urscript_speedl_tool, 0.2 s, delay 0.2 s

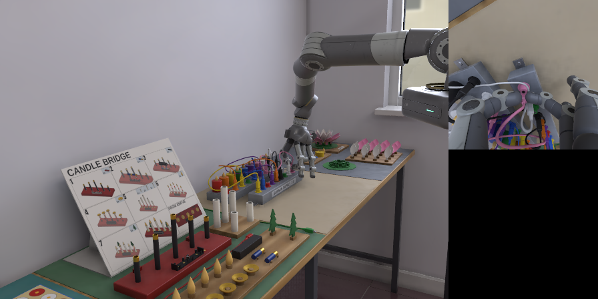R 256 514 1794, -20 97 -9, 52 3 -85, 5, tips 0 -15 156, 30 94 177, 0 14 161, -30 95 176. Base. Camera 570, -1 23 97, 100 4 0

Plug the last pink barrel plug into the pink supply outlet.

speedl(in_tool([-0.010, -0.003, -0.033, 0.00, 0.00, 0.00]), a=5)
rq_move(255)
set_thumb([0.000, 0.000, 0.000])
set_index([0.000, 0.000, 0.000])
set_middle([0.000, 0.000, 0.000])
set_ring([0.000, 0.000, 0.000])
set_base([0.000, 0.000, 0.00])
